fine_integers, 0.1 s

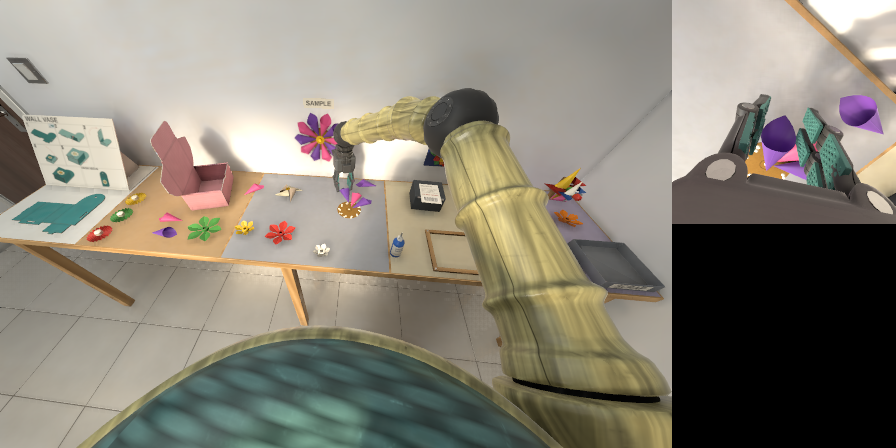R 898 182 827, 0 1 -100, 46 -89 -1, 45. Base. Camera 127 19 1449, 65 16 -75, 25 -97 0
89785,18187,82749,-30439,-7447,-63,4535,0,0,0

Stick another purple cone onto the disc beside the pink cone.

89813,18194,81491,-30450,-7519,-76,4278,0,0,1
